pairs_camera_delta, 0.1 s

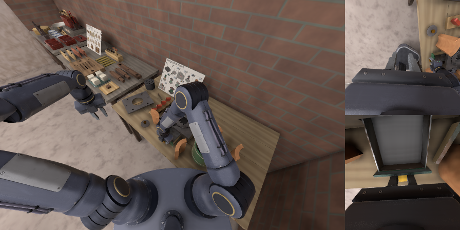R -52 191 837, -1 60 80, 76 52 -39, 22. L -374 4 604, 0 60 80, 86 -41 30, 32. Base. Camera 1592, 0 -60 -80

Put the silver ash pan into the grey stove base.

R: position x=+26 y=-25 z=+18 rotation rx=+0.3 ry=+0.2 rz=-0.1 grip=-22 | L: position x=+0 y=+0 z=+0 rotation rx=+0.0 ry=+0.0 rz=+0.0 | base forward=+0 left=+0 turn_left=+0.0
